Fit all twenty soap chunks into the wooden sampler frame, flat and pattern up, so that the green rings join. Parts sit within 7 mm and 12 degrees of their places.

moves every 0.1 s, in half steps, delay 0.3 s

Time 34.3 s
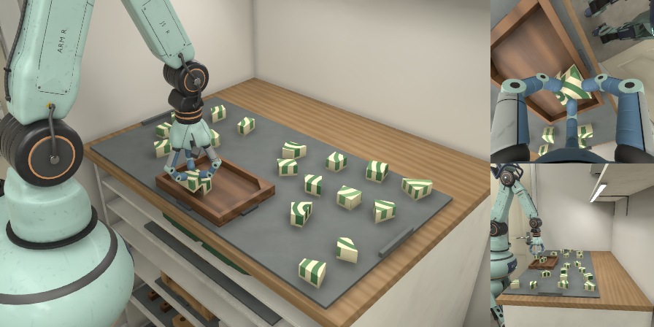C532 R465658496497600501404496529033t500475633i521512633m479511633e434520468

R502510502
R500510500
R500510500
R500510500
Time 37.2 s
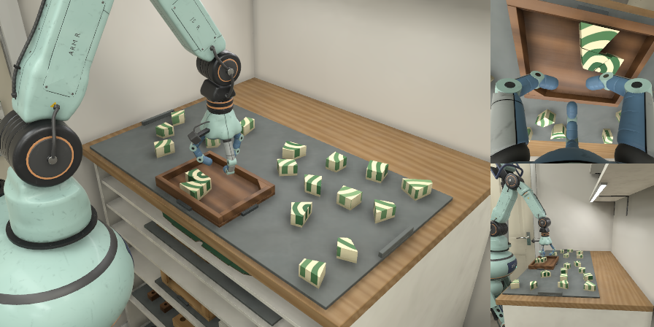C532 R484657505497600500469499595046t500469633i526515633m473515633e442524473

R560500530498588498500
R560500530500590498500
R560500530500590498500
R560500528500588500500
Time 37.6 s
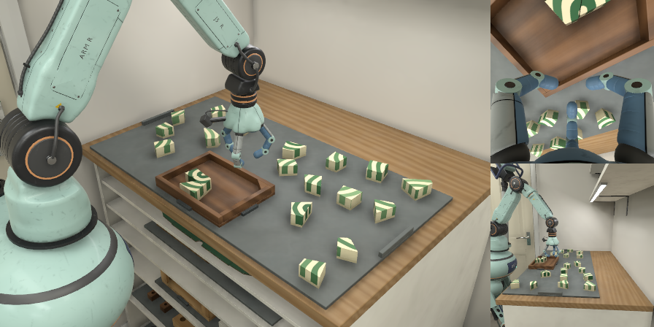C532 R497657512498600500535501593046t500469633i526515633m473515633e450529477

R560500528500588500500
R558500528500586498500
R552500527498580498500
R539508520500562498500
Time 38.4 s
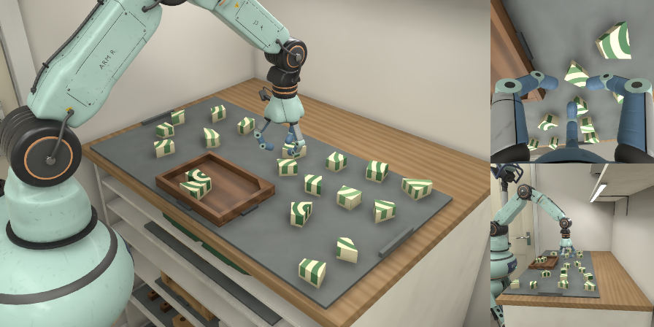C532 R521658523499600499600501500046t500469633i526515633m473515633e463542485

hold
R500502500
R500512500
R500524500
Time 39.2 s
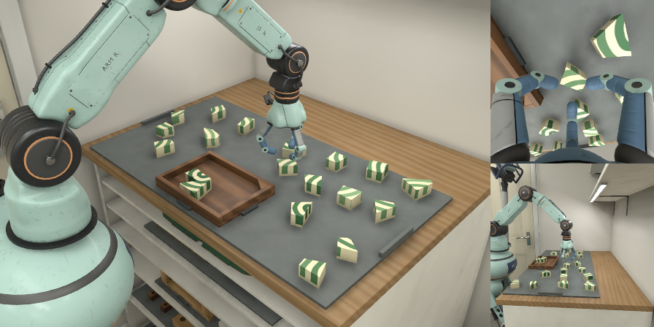C532 R522662523500600499600500496046t500469633i526515633m473515633e465545486

R500510500
hold
R500500500
hold
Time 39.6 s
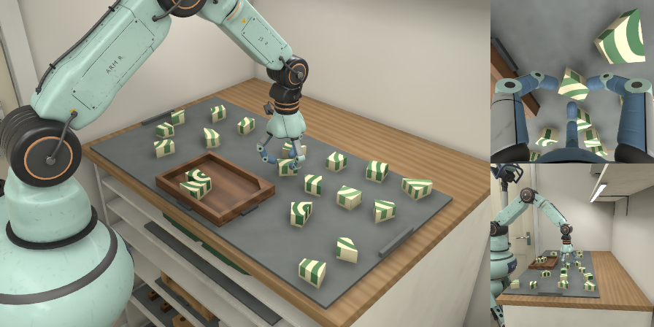C532 R522669523499600499600501496046t500469633i526515633m473515633e467548487

Rt500505500i495497500m506497500
Rt500511500i490494500m510494500
R500502500m510495500
Rt500505500i495497500m505497500
Rt500500498i497499497m504499497
Rt500503496i493496494m508496494
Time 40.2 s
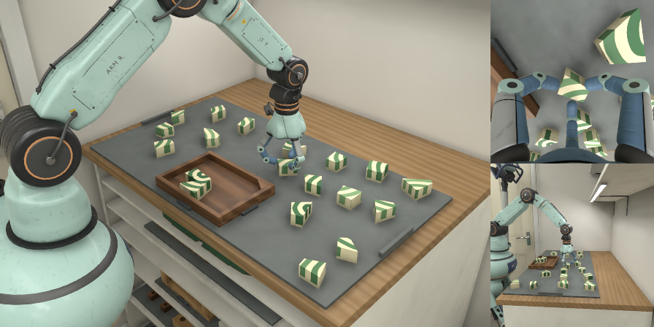C532 R522669523500600499600500496037t500473633i523513633m477513633e467549487

R500502500t500506495i489494492m511494492
R500492500i488495493m512495493
R500482500
R500466500t500506497
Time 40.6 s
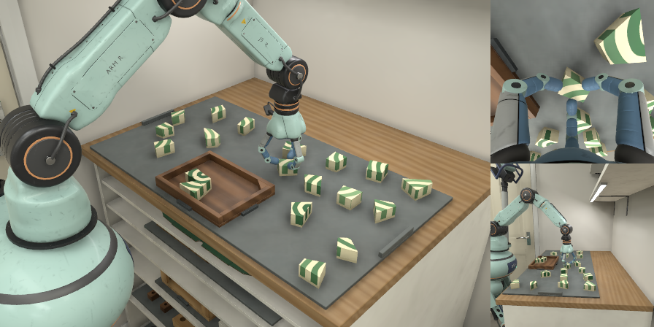C532 R522669523500600499600500496033t500475633i522512633m479511633e468549487

R498454500500498500500
R490448493498488500500t500505498
R483452485498474500500
R468470474500450500500t500504498m513497493
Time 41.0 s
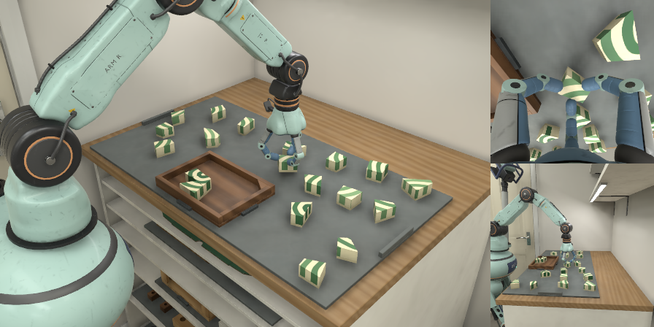C532 R522665523500600499600500496032t500477631i522512633m478510633e466547487

R454490463500430500500
R447498457500420500500
R443500454500416500500
R443500452498414500500i487495493m514497493
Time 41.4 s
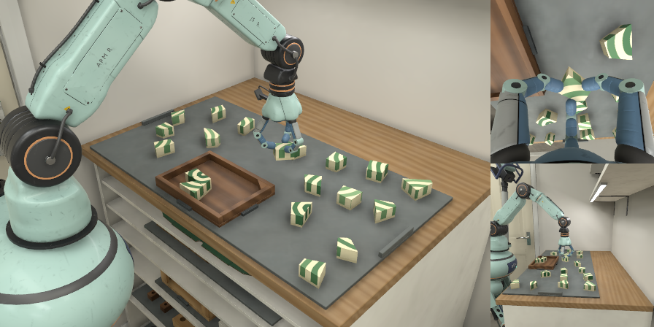C532 R518656520500600499598500517032t500477632i522512633m478510633e460539483

R445500455498414500500t500504498
R445500455498414502500
R445500455498414502500m514498492
R443500452500412500500
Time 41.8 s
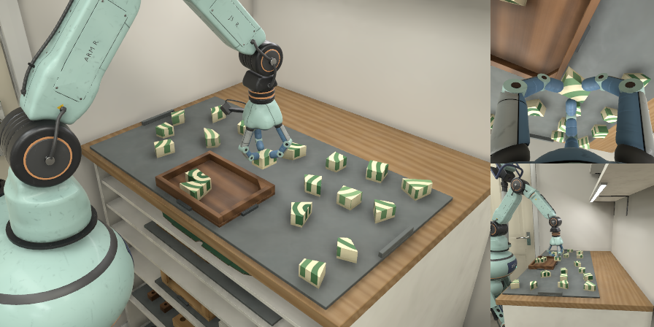C532 R506655510501600500570499572032t500477632i522512633m478510633e453531477

R443500454500416500500i487496493
R443500454498414502500
R443500454498412502500t500503499
R447500455498416500500
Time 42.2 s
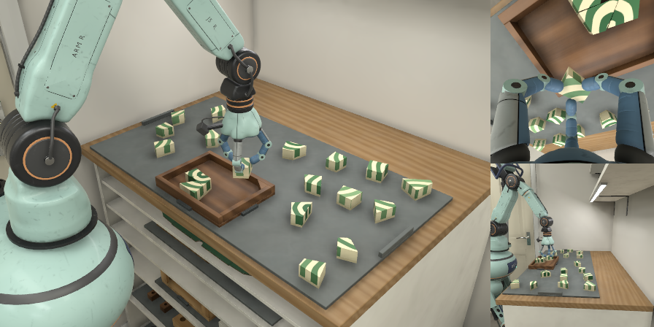C532 R493655500501600500511499599032t500477632i522512633m478511633e446525471

R451502457498422500500
R462508470498442500500
R477514483498464500500
R491512491498482502500
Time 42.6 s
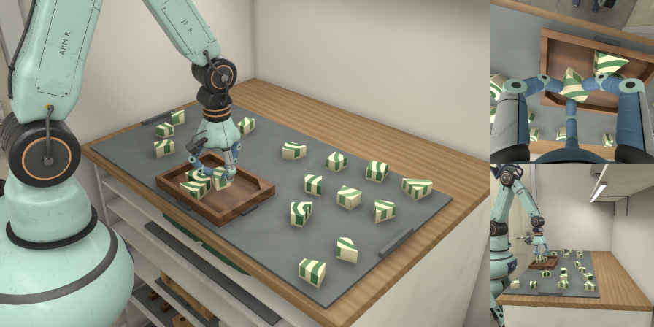C532 R481655490500600500449500586032t500477632i522512633m478511633e438521466

R496504498500496502500m514498493
hold
hold
R500500500500498500500
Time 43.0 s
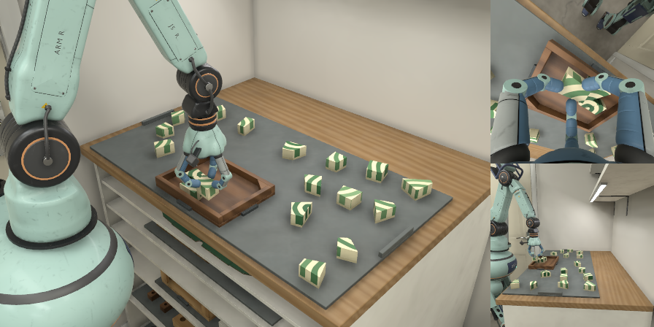C532 R475658486500600500425500566032t500477632i522512633m478511633e437520465

R500502504498490502500t500502499i486496492
R498504508498484504500m514499492
R498504506498488504500
R500506502
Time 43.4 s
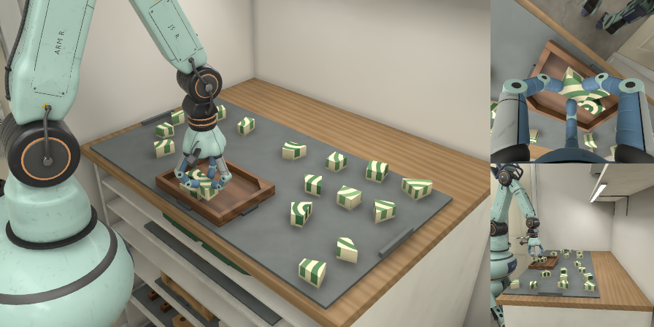C532 R475658486500600500425500566032t500477632i522512633m478511633e437520465

R500508500
R500508500
R498510502
R498510502
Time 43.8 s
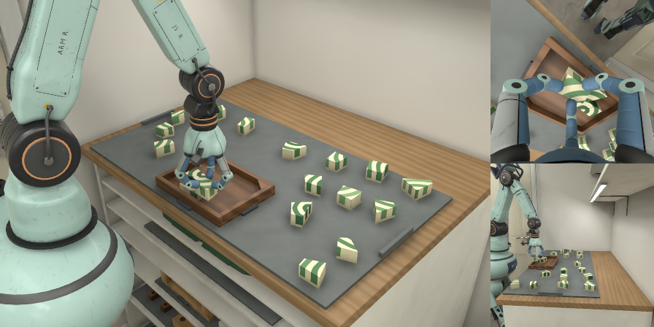C532 R474659487497600498420499560032t500477632i522512633m478511633e438521466

R500510500
R500510500i486497492
R500512500t500501500
R500512500
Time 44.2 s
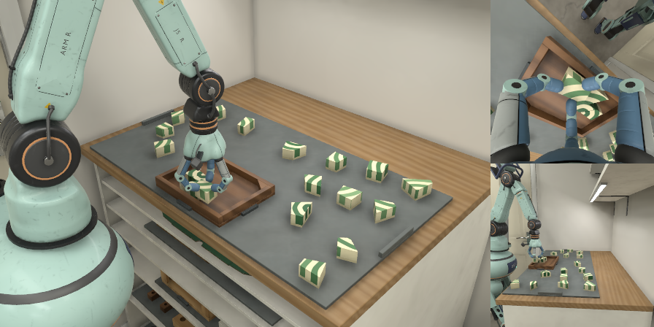C532 R474661487497600498420499560032t500477632i522512633m478511633e440521467

R500510500
R498510500
R498510500m514499493
R498510500
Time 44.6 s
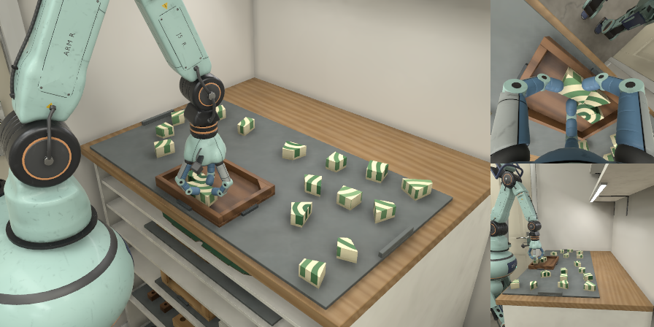C532 R474663487497600498420499560032t500477632i522512633m478511633e442523469

R498508500i485497491
R498508500
hold
R500502500
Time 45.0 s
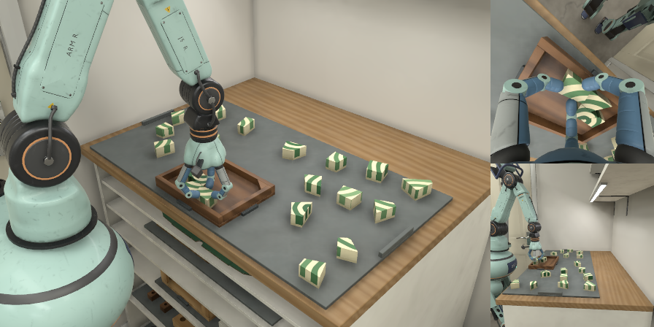C532 R474666487497600498420499560032t500477632i522512633m478511633e444524470

hold
hold
R500500500i492498496m508499497
R500498500t500501500i499500500m501500500
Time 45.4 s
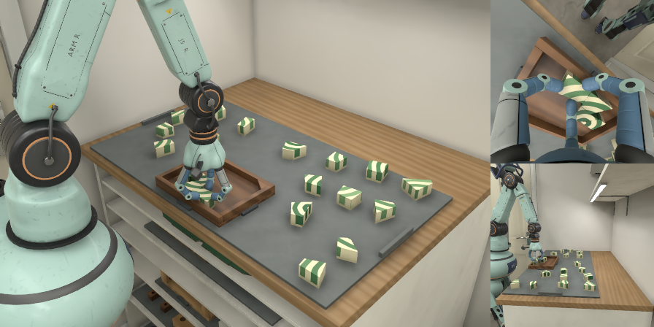C532 R474666487497600498420499560032t500477632i522512633m478511633e445524470

R500494500t500498500i502501500m498501500
R500486500t500495500i504502500m496502500
R500472500t500493500i506503500m494504500
R502462500i504503500m496503500
R518464505500512498500t500497500i502502500m498503500
R539472510500530498500
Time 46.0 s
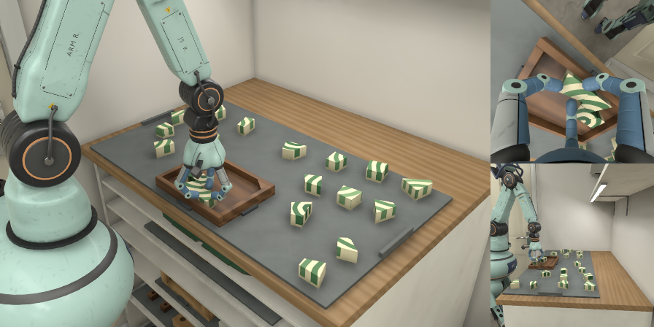C532 R474665487497600498420499560035t500475632i523512633m477511633e443523469

R575484521500558500500
R606494529500582500500
R622500534500592498500
R628500534498598498500
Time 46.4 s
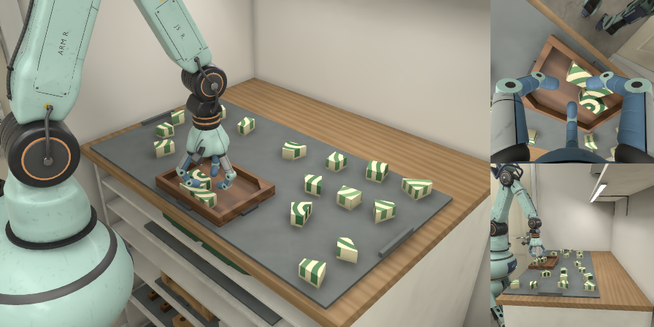C532 R478658488498600499427500568045t500470632i527515633m473515633e439521466

R628500534500600498500
R628500534500600496500
R624500534500596496500
R614500531500590496500
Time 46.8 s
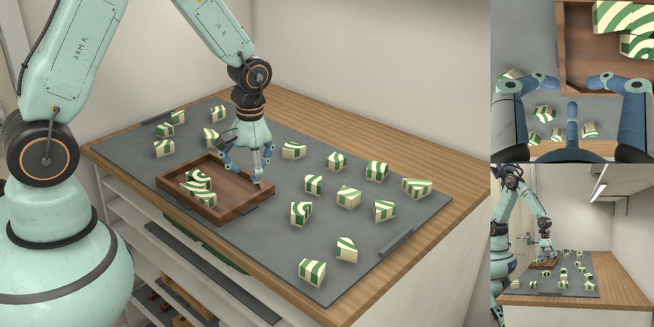C532 R503657495498600499484501599046t500470632i527515633m473515633e452528471

R585508523502568496500
R553514515502542496500
R526510508500520498500
R508504502500506498500
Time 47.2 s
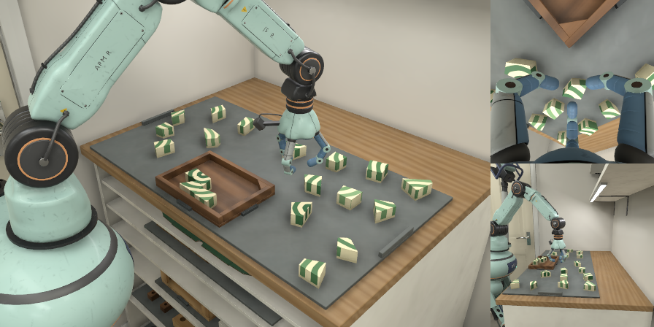C532 R530657502499600499554502584046t500470632i527515633m473515633e467541475

R500500500
hold
hold
hold
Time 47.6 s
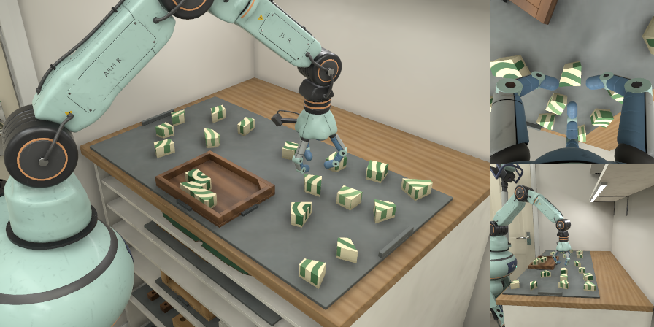C532 R537659504500600499570501572046t500470632i527515633m473515633e472546476

R500512500t500497502i502501501m498501501
R500524500
R498536500
R498540500
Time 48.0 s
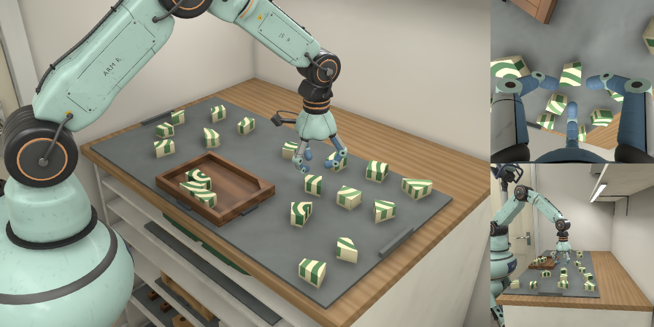C532 R537659504500600499569500572046t500470632i527515633m473515633e471546476

R500532500
R502522500
R500512500
hold
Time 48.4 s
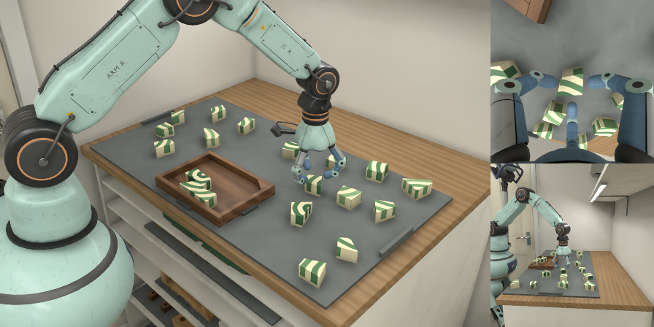C532 R537667504500600499569501572050t500467634i529516634m472516634e474549477

hold
hold
Rt500506499i495497499m505497499
R500500502t500512499i490494499m510494499
hold
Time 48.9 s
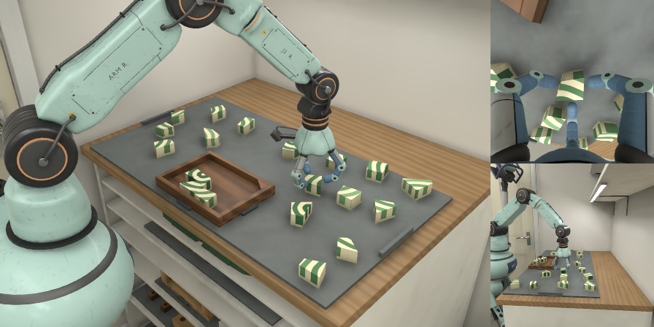C532 R537669504500600499569500572050t500467634i529516634m472516634e475551478

Rt500507499i495497499m505497499
Rt500504497i496498497m503498497
Rt500507495i492496494m507496495
Rt500510494i489493492m510494493
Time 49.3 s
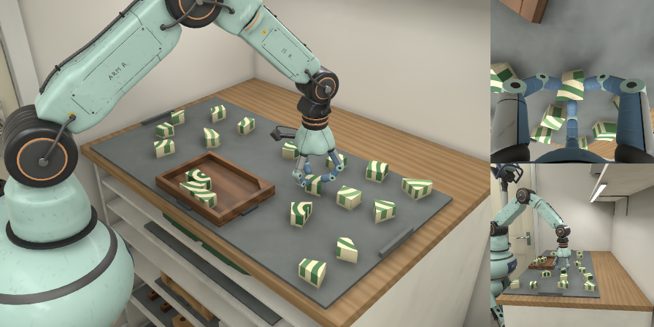C532 R537669504500600499569500572037t500474635i523513634m477513634e475551478

Ri488492493m511494494
R500492500i489491493
R500482500
R500466500
R498454500
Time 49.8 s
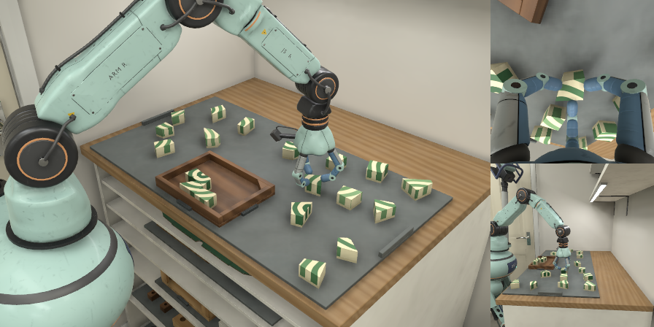C532 R537669504500600499569500572036t500475634i523515633m477513633e475551478

R482448499500496502500
R458450499500488502500
R422468501500476500500
R390490503500468500500
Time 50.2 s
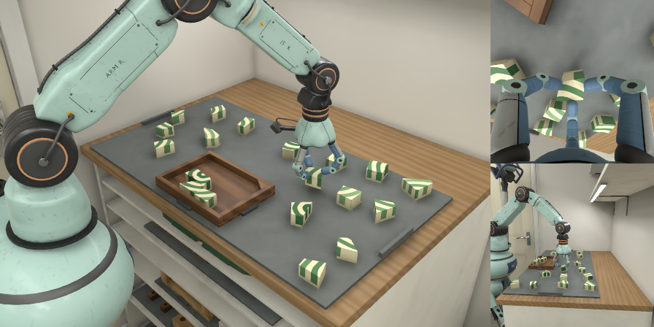C532 R537662504500600499569500572036t500475634i523514633m478513633e472547477

R374500502500464502500
R370500504500462502500
R368500504500460502500
R364500502500460502500t500510494i490490493
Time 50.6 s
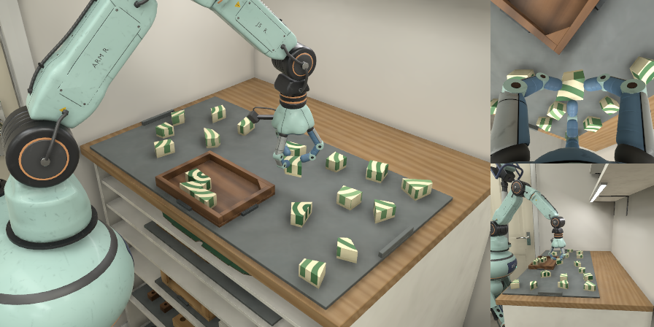C532 R521655504500600499557500582036t500475634i523514633m478513633e461536475

R364500502500460502500
R366500502500460502500
R370500504500460502500
R382502503500466502500
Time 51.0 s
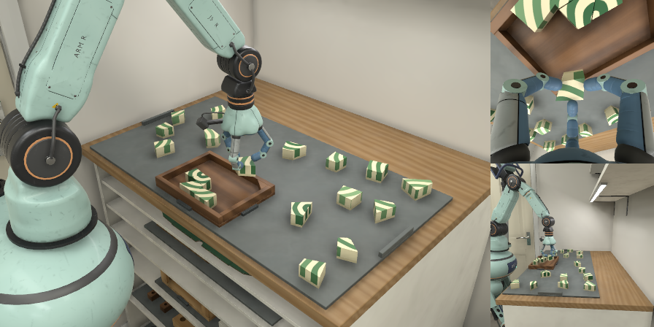C532 R492655505500600500530500595036t500475634i523514633m478513633e445526473

R410510502500474502500
R444514503500484502500
R474512502500492502500
R492504502
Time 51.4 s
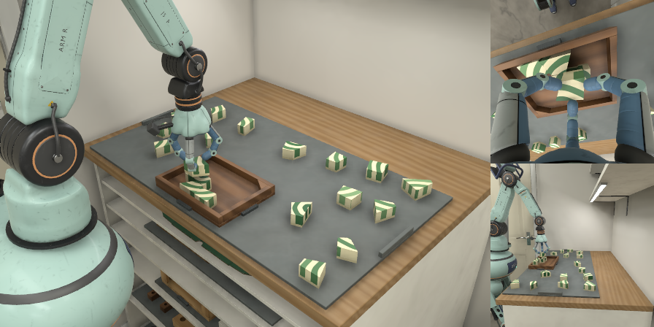C532 R463655505501600500502500600036t500474634i523514633m478513633e431519471

R500500500500500502500
hold
hold
hold
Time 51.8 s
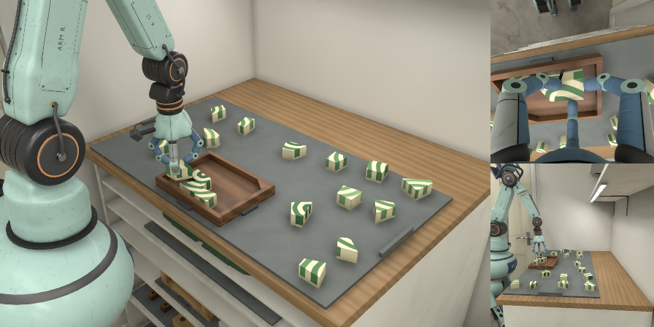C532 R456657505500600500494500600036t500474634i523514633m478513633e429519471

R500504500
R500508498500502498500i490490493m509494495
R500510498
R498510500
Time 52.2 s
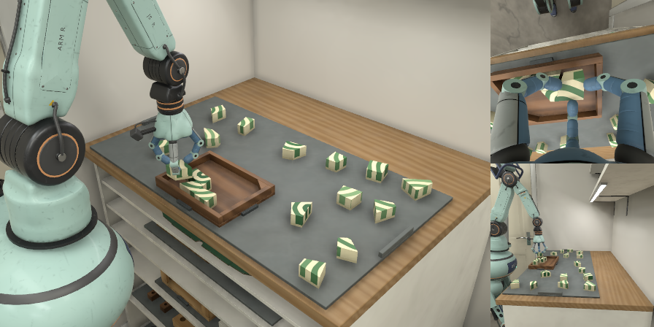C532 R456657505500600500494500600036t500474634i523514633m478513633e429519471

R500508500
R500506500
R504504500500502500500
R506504502500504500500
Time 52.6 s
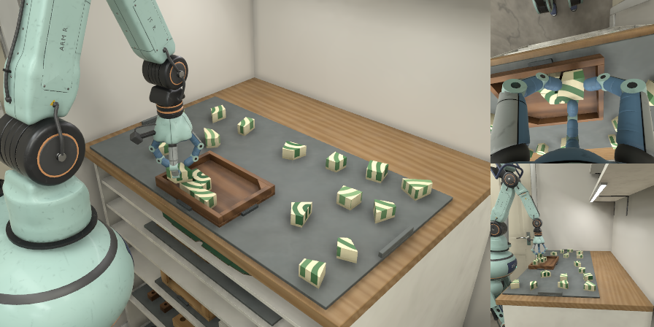C532 R456660505501600499495501600036t500474634i523514633m478513633e430520473

R504504502
R502504500
R500506500
R500508500
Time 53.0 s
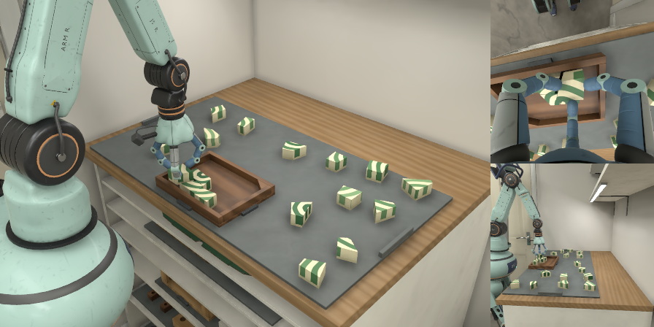C532 R456661505501600500496500600036t500474634i523514633m478513633e431521474

R500508500
R502508500
R502510498
R502510496
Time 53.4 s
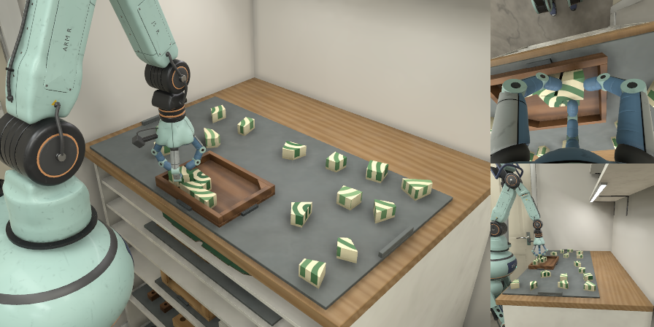C532 R457662505501600499497501600036t500474634i523514633m478513633e432521475

R502508494
R502508494
Ri491489493m508494496
hold
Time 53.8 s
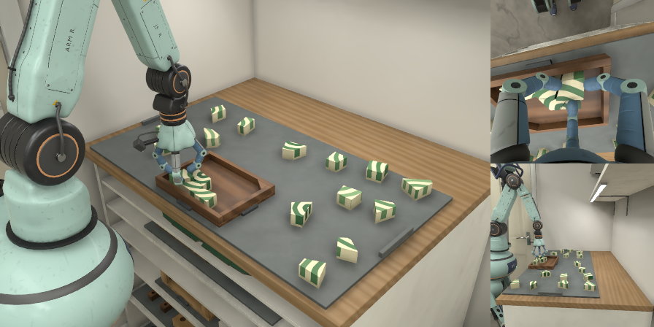C532 R457664505500600499497501600036t500474634i523514633m478513633e434522477

R500500500
hold
Rt500509495i492492495m506495497
Rt500504498i497497498m502498499
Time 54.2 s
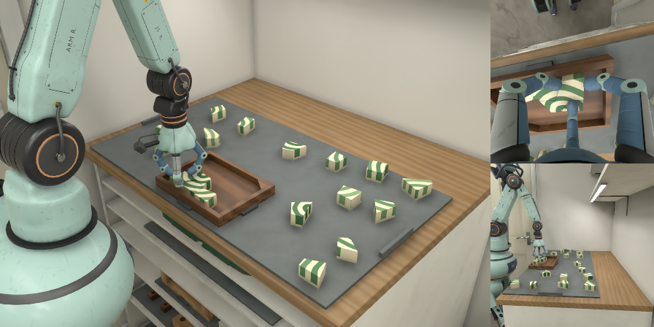C532 R457665504501600500497500600036t500474634i523513633m478513633e435523477

R500498500t500499500i501500500m499500500
R500492500t500497500i503502500m497502500
R500486500t500494501i505503500m495503500
R500476500t500495500i503502500
R502466498t500497499m497501500
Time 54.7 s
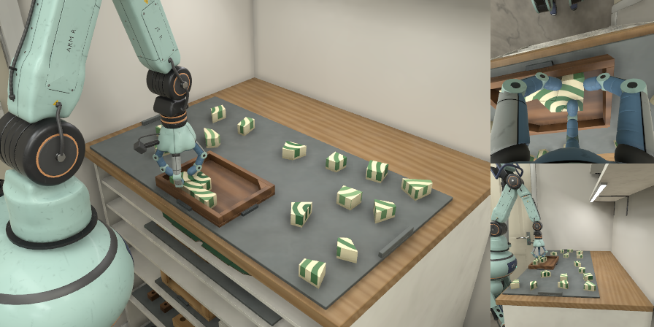C532 R457665504501600500497500600037t500474634i523514633m478513633e435523477

R514466493500496500500
R533478486500490500500t500500499
R564490474498482500500i500500499
R592498464498474500500
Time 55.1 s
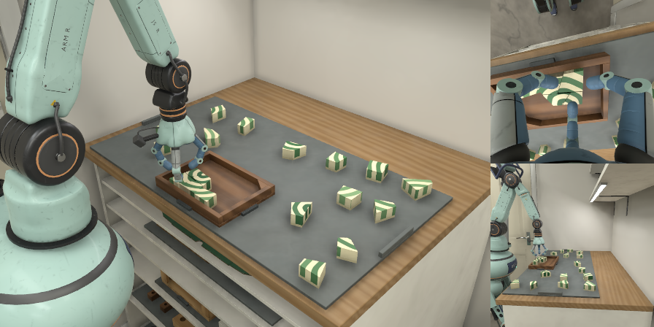C532 R458660504501600500497500600046t500469634i527516633m474516633e431520473

R609500455500468500500
R613500453500466500500
R615500451498466498500
R617502451498464498500
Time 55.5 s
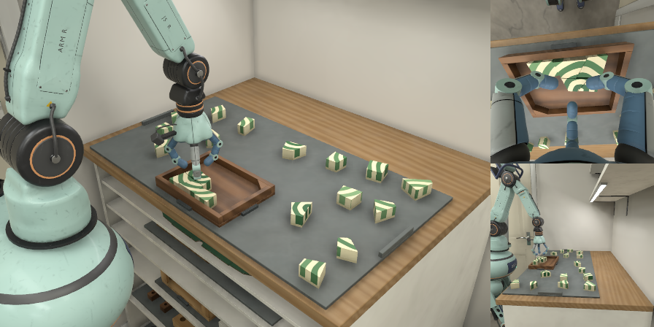C532 R470657499500600500483500599046t500469633i527516633m473516633e435520469

R617500451498464498500
R613500453498466498500
R609500455500468498500
R605502456500468498500
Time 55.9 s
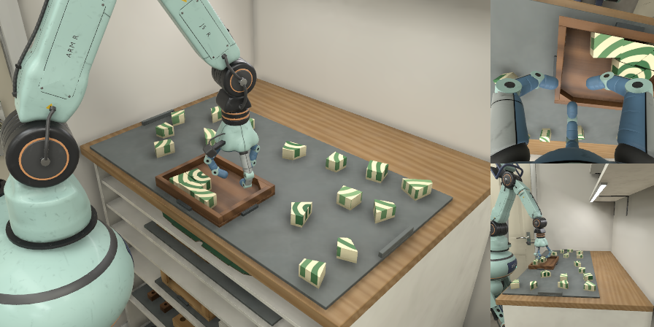C532 R495657488499600500458499591047t500469633i527516632m473516633e448525467

R582508467498476498500
R551514479498484498500
R523512489
R506504498
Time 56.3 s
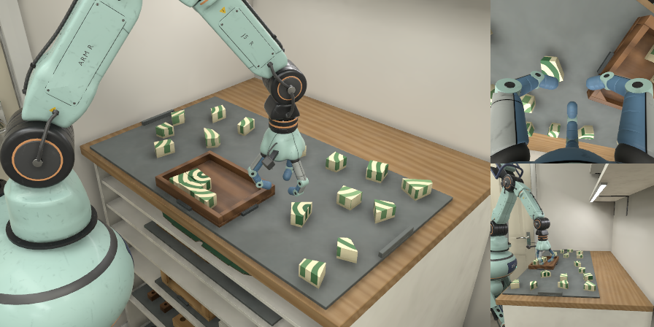C532 R519657478499600501437499577047t500469633i527516632m473516633e461532464

hold
R500500500
R500502500
R500510500
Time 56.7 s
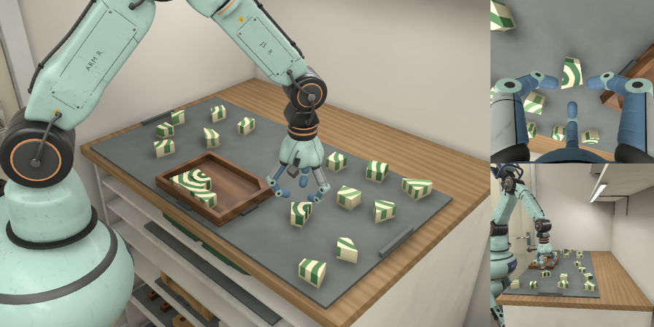C532 R526659476499600500431499573047t500469633i527516632m473516633e466535463

R498522502
R498534502
R500540502
R500532500
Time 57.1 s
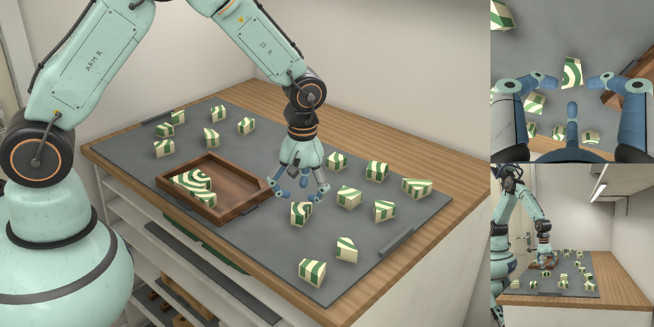C532 R526660476500600500432500573047t500469633i527516632m473516633e466536463

R500524500
hold
hold
R500500500
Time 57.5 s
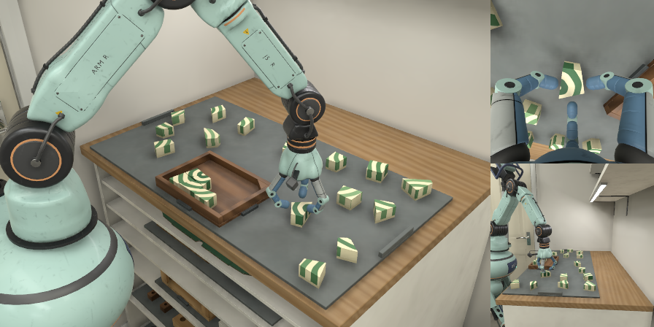C532 R526667476500600500432500573047t500469633i527516632m473516633e470539464

hold
Rt500503499i496498500m505497499
Rt500511499i490494500m509495499
R500502500t500510500m505497500
Rt500505500i496497500m504497500
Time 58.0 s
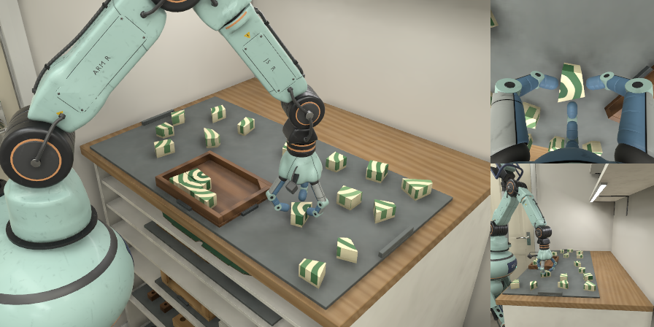C532 R526669476500600500432500573046t500469633i527516632m473516633e470540464

Rt500501499i498498498m502498499
Rt500504496i494495495m506496496
R500502500t500507495i490493493m510494494
R500494500t500507496i490494494m509495495
R500484498t500506497i492495496m507496496
